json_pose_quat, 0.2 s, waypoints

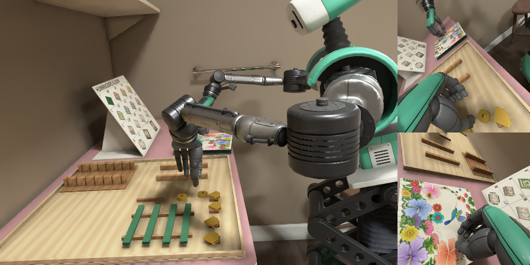R 565 -246 45, -1 0 -100, 50 86 -1, 10, tips 15 34 124, 21 59 125, 4 59 125, -13 60 122, -28 62 109. L 449 221 52, 0 -1 -100, -26 97 -1, 38, tips 15 -20 125, 21 -73 126, 4 -74 125, -12 -74 122, -28 -76 109. Base. Camera 181 981 385, 31 -92 -26, -95 -30 -7
{"right": {"position": [0.565, -0.246, 0.045], "rotation": [0.004, -0.261, -0.965, 0.002], "gripper": 0.010, "thumb": [0.015, 0.034, 0.124], "index": [0.021, 0.059, 0.125], "middle": [0.004, 0.059, 0.125], "ring": [-0.013, 0.060, 0.122], "little": [-0.028, 0.062, 0.109]}, "left": {"position": [0.449, 0.221, 0.052], "rotation": [0.002, -0.129, 0.992, -0.004], "gripper": 0.038, "thumb": [0.015, -0.020, 0.125], "index": [0.021, -0.073, 0.126], "middle": [0.004, -0.074, 0.125], "ring": [-0.012, -0.074, 0.122], "little": [-0.028, -0.076, 0.109]}, "base": [0.000, 0.000, 0.000]}

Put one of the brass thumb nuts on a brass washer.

{"right": {"position": [0.565, -0.246, 0.046], "rotation": [0.005, -0.262, -0.965, 0.002], "thumb": [0.015, 0.034, 0.125], "index": [0.020, 0.059, 0.126], "little": [-0.027, 0.062, 0.109]}, "left": {"position": [0.441, 0.230, 0.047], "rotation": [0.001, -0.133, 0.991, -0.002], "thumb": [0.014, -0.020, 0.124], "index": [0.021, -0.074, 0.125], "middle": [0.004, -0.073, 0.125], "little": [-0.028, -0.076, 0.110]}}
